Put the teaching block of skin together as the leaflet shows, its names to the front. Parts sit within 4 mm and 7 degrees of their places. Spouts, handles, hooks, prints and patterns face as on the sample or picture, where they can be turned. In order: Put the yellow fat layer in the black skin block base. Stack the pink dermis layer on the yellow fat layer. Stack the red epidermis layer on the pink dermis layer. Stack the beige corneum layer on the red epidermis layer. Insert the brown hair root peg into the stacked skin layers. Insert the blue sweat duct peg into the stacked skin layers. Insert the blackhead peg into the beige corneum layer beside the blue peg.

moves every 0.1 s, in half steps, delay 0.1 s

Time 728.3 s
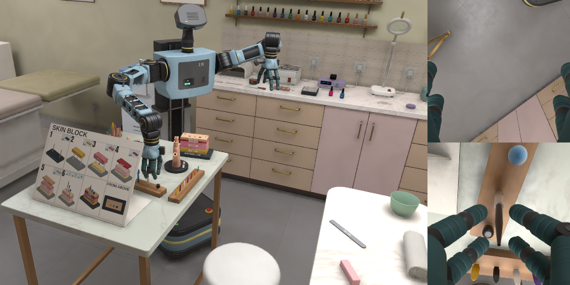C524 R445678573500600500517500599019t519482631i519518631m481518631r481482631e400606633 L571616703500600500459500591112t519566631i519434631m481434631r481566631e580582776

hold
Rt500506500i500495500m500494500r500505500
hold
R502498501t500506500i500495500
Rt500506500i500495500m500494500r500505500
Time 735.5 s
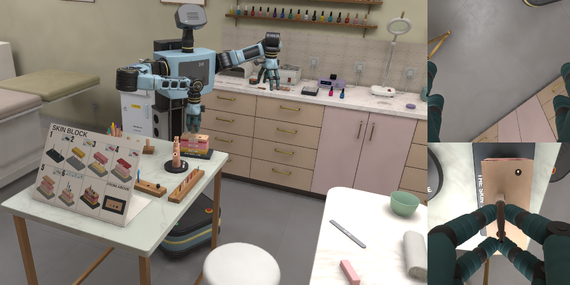C524 R481664661500600502519498598001t519493631i519510631m481505630r481492630e411598630 L571616703500600500459500591112t519566631i519434631m481434631r481566631e580582776

R497514501
R499514502
R499514502
R499514502e507498500
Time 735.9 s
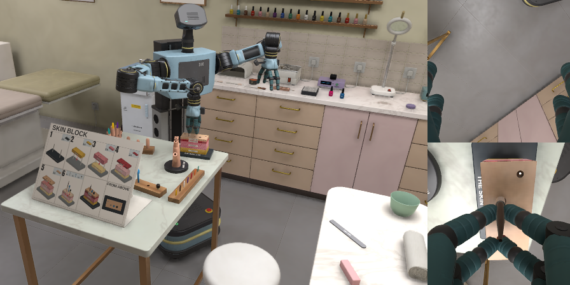C524 R481666661500600502519498598001t519493631i519510631m481505630r481492630e411600630 L571616703500600500459500591112t519566631i519434631m481434631r481566631e580582776

R499514502
R497514501
R499512502
hold
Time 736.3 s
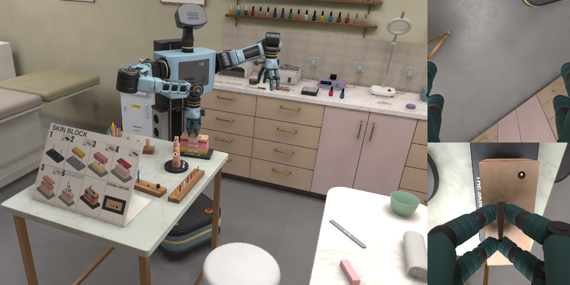C524 R481669661500600502519499598001t519493631i519510631m481505630r481492630e412600630 L571616703500600500459500591112t519566631i519434631m481434631r481566631e580581776

hold
hold
Rt500504498i500492497m500495498r500505498
Rt500501499i500497499m500498499r500502499
Rt500499500i500501500m500501500r500499500
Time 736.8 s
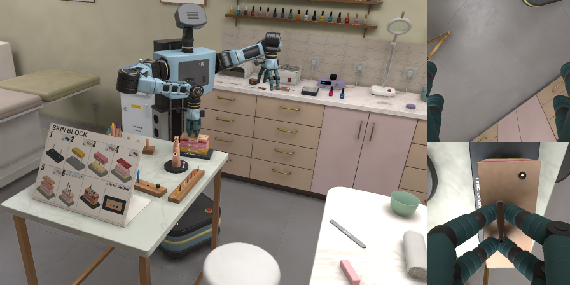C524 R481670661500600502519498598002t519493631i519510631m481505631r481492630e412600630 L571616703500600500459500591112t519566631i519434631m481434631r481566631e580581776

Rt500497500i500503500m500503500r500497500
Rt500495500i500505500m500505500r500495500
Rt500490499i500509499m500510500r500493500
Rt500493499i500506499m500509500
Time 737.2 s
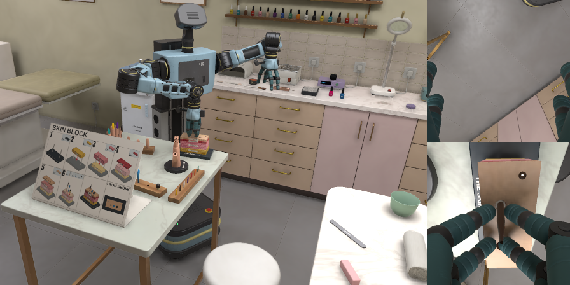C524 R481670661500600502519499598010t519488631i519514632m481508631r481489631e412600630 L571616703500600500459500591112t519566631i519434631m481434631r481566631e580581776

Rt500496500i500502500
Ri500499500m500504500r500498500
hold
hold
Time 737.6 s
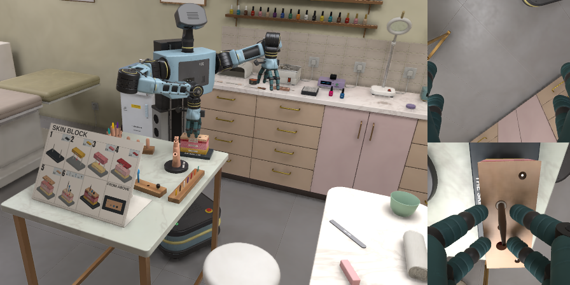C524 R481670661500600502519498598019t519483631i519518631m481516631r481484631e412600630 L571616703500600500459500591112t519566631i519434631m481434631r481566631e580581776

R497480501t500496500i500503500m500504500r500495500
R497458501m500504500
R497432501i500503500
R497418501
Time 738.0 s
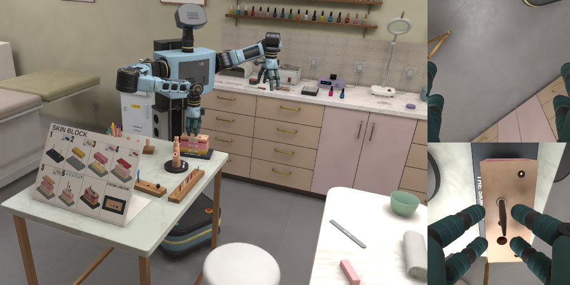C524 R481666660500600501519499598024t519479631i519520631m481520631r481480631e411599630 L571616703500600500459500591112t519566631i519434631m481434631r481566631e580581776

R491424492
R481440477
R463458446
R446468420500498500500
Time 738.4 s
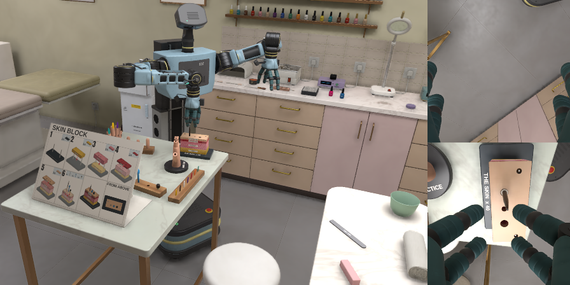C524 R478653657500600501519499598026t519479631i519521631m481521631r481479631e406595632 L571616703500600500459500591112t519566631i519434631m481434631r481566631e580581776

R431478399
R425482390
R422488383
R421492381
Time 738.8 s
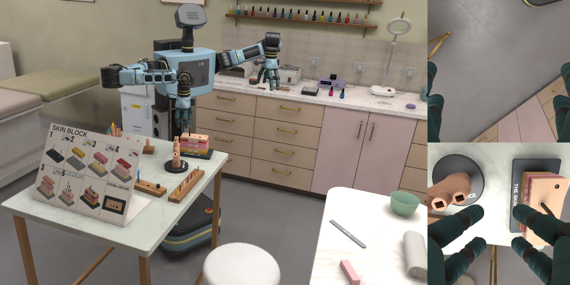C524 R467650640501600502518498598026t519479631i519521631m481521631r481479631e390599638 L571616703500600500459500591112t519566631i519434631m481434631r481566631e580581776

R421498381498500503500
R421504381
R424514380496498502500
R427526379
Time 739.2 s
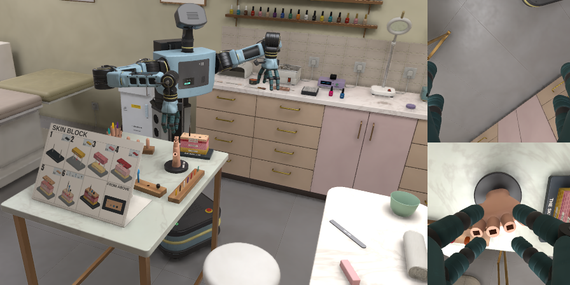C524 R456650623500600502518498598026t519479631i519521631m481521631r481479631e383601642 L571616703500600500459500591112t519566631i519434631m481434631r481566631e580581776

R433540381
R437548381
R442556382
R443558383494498501500
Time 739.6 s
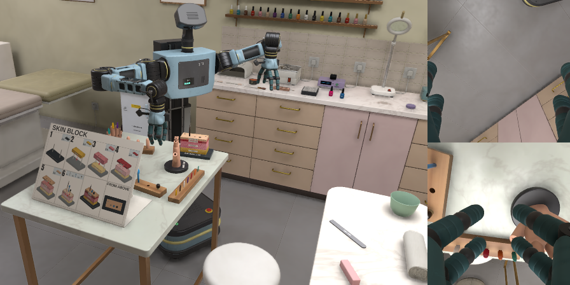C524 R445656603500600502517498599026t519479631i519521631m481521631r481479631e381603644 L571616703500600500459500591112t519566631i519434631m481434631r481566631e580581776

R447558387e529500480 Le499502497
R449556396
R459546414
R469534436
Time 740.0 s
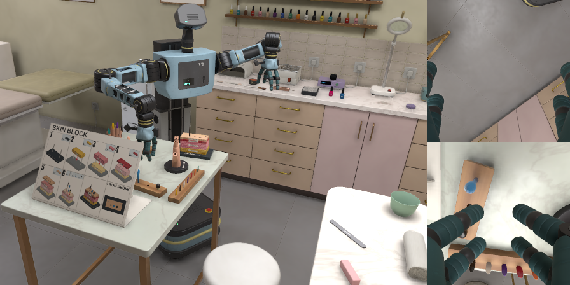C524 R437666585500600501516499599026t519479631i519521631m481521631r481479631e384603641 L571616703500600500459500591112t519566631i519434631m481434631r481566631e580582776

R483520463
R492510483
hold
hold
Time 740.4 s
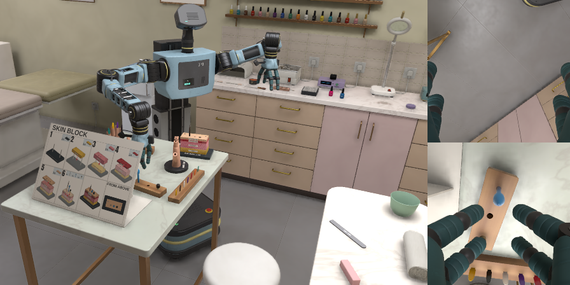C524 R434669578500600500516500599026t519479631i519521631m481521631r481479631e388604639 L571616703500600500459500591112t519566631i519434631m481434631r481566631e580582776

hold
R501498503500500500500
hold
R501508503
R501528503
R501546503
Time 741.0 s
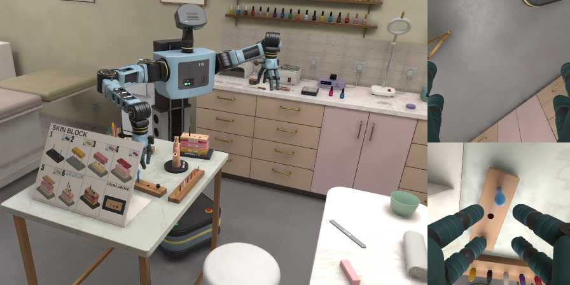C524 R434670578500600500516500599026t519479631i519521631m481521631r481479631e388604639 L571616703500600500459500591112t519566631i519434631m481434631r481566631e580582776

R502552504
R502542504
hold
hold
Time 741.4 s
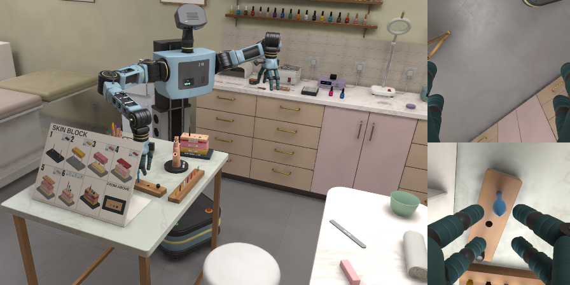C524 R434677578500600500516500599026t519479631i519521631m481521631r481479631e389605638 L571616703500600500459500591112t519566631i519434631m481434631r481566631e580582776

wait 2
R499498502
hold
Rt500511500i500490500m500490500r500511500
Rt500504499i500495499m500496499r500504499
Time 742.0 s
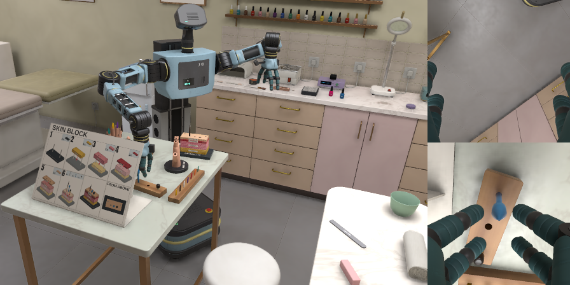C524 R434679578500600500516500599026t519479631i519521631m481521631r481479631e389606638 L571616703500600500459500591112t519566631i519434631m481434631r481566631e580582776

Rt500504500i500496500m500497500r500503500
Rt500505500i500495500m500496500r500504500
Rt500504500r500503500
Rt500504500r500504500
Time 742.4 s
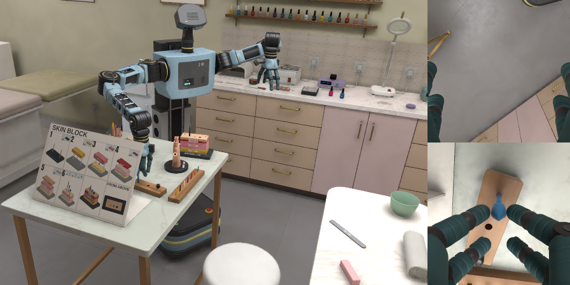C524 R434678578500600500516500599013t519485631i519515631m481516631r481484631e389606638 L571616703500600500459500591112t519566631i519434631m481434631r481566631e580582776

Rt500503499i500496499r500501500
Rt500507497i500490495m500493497r500507497
Rt500511495i500483492m500487494r500513494
Rt500512495i500482492m500486494r500514494
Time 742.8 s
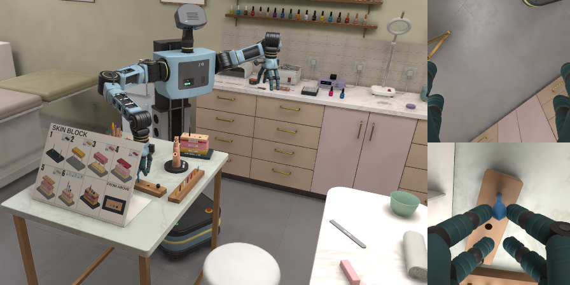C524 R434678578500600500516500599010t519487631i519513632m481511630r481488630e389606638 L571616703500600500459500591112t519566631i519434631m481434631r481566631e580582776

Rt500512495i500481492m500489495r500511495
Ri500481491
hold
Ri500482492r500509496
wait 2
R501488503
R501472503
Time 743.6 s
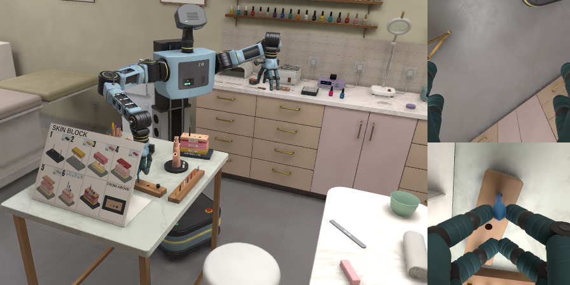C524 R434678578500600500516500599008t519488631i519513631m481506628r481494628e389606638 L571616703500600500459500591112t519566631i519434631m481434631r481566631e580582776

R504458505m500492496r500508496
R514454511500502500500
R536456522
R564458533
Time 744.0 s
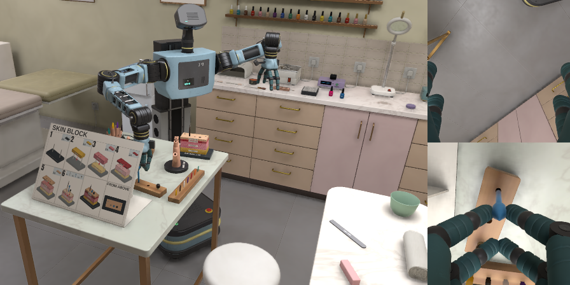C524 R435673579500600500516500599008t519488631i519513631m481506628r481494628e388605638 L571616703500600500459500591112t519566631i519434631m481434631r481566631e580582776

R591460547e530484486
R609460556e537482483
R618460564501500498500e546480479
R620462568e554482477
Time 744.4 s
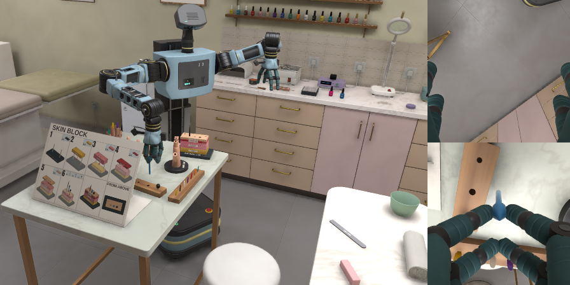C524 R448667585500600500517500599008t519488631i519513631m481506628r481494628e392603637 L571616703500600500459500591112t519566631i519434631m481434631r481566631e580582776

R620464572e559482477
R618466575501502498500e562480480
R608470588
R589476602
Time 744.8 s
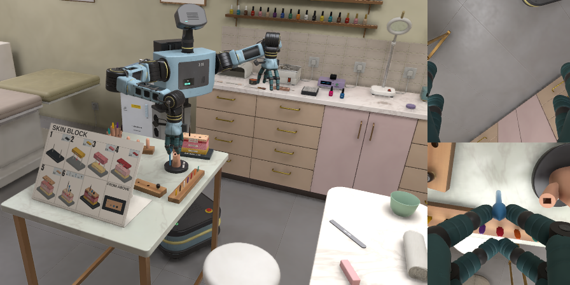C524 R470660597500600500518500598008t519488631i519513631m481506628r481494628e403599632 L571616703500600500459500591112t519566631i519434631m481434631r481566631e580582776

R567478619
R544482631
R527484639501502498500
R518484643
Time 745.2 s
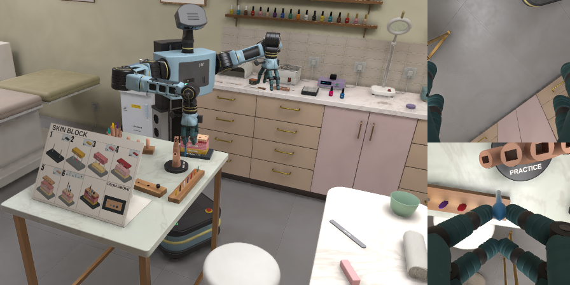C524 R481657613500600500518500598008t519488631i519513631m481506628r481494628e406598632 L571616703500600500459500591112t519566631i519434631m481434631r481566631e580582776

R515484643e513486498
R515484643e525482497
R514486640e535478496
R515488636
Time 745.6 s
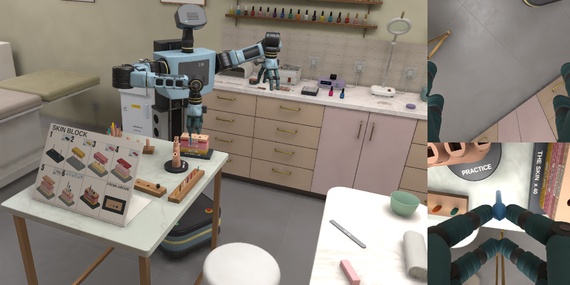C524 R484655636501600499519501598008t519488631i519513631m481506628r481494628e407596632 L571616703500600500459500591112t519566631i519434631m481434631r481566631e580582776

R512492618
R509498592
R504502561
hold
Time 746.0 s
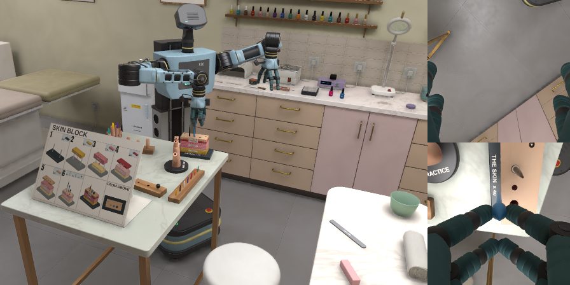C524 R487653656501600499519501598008t519488631i519513631m481506628r481494628e414593631 L571616703500600500459500591112t519566631i519434631m481434631r481566631e580582776

R500502514
hold
hold
hold
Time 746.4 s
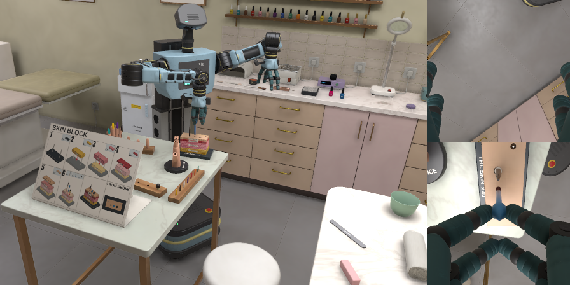C524 R487654660501600500519500598008t519488631i519513631m481506628r481494628e416593630 L571616703500600500459500591112t519566631i519434631m481434631r481566631e580582776

hold
R496504500
R497508498502502501500
R497512498
R498514499502500504500t500511496
R497514501
